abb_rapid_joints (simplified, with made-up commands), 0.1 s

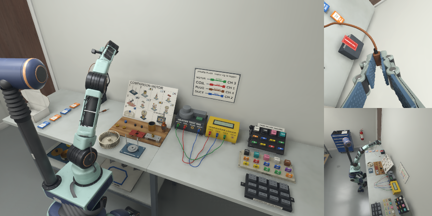R joints 9 26 37 62 24 55 51, 641 322 439, 39 73 -56, 42 40 82, 13. Torso joints 283. Base. Camera -458 -625 909, 78 33 -53, 38 -92 0
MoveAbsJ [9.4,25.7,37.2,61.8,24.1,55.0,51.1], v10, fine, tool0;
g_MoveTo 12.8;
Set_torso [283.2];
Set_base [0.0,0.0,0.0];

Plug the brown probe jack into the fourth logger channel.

MoveAbsJ [17.2,23.2,43.4,65.6,35.0,46.5,40.0], v400, fine, tool0;
g_MoveTo 0.0;
